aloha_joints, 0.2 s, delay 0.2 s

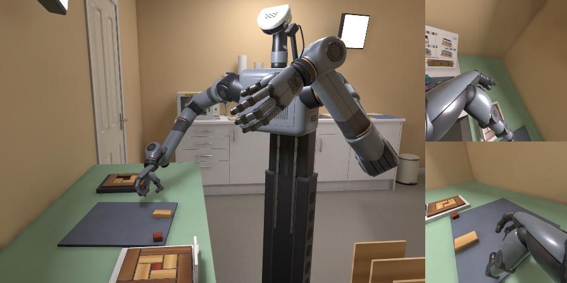R joints -32 70 -15 99 -28 18 130, 401 -370 59, 11 63 -76, 98 -21 -3, 29, tips 17 16 108, 27 78 109, 6 44 75, -13 40 66. L joints 28 40 3 127 56 -86 100, 585 179 469, 25 -86 -44, -84 -42 35, 96, tips 17 13 122, 29 -106 123, 6 -107 125, -18 -107 121. Torso joints 799. Base. Camera 1163 552 524, -77 -61 -20, -62 78 0
[0.489, 0.704, 0.061, 2.219, 0.985, -1.505, 1.737, 1.00, 0.017, 0.013, 0.122, 0.029, -0.106, 0.123, 0.006, -0.107, 0.125, -0.018, -0.107, 0.121, -0.565, 1.222, -0.265, 1.721, -0.481, 0.308, 2.272, 0.30, 0.017, 0.016, 0.108, 0.027, 0.078, 0.109, 0.006, 0.044, 0.075, -0.013, 0.040, 0.066, 0.799, 0.000, 0.000, 0.000]

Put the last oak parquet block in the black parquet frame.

[0.489, 0.704, 0.061, 2.218, 0.986, -1.505, 1.736, 1.00, 0.017, 0.013, 0.122, 0.029, -0.106, 0.124, 0.006, -0.107, 0.125, -0.018, -0.107, 0.121, -0.328, 1.387, -0.502, 1.732, -0.604, 0.311, 2.298, 0.30, 0.017, 0.016, 0.108, 0.027, 0.078, 0.109, 0.006, 0.044, 0.075, -0.013, 0.041, 0.066, 0.799, 0.000, 0.000, 0.000]
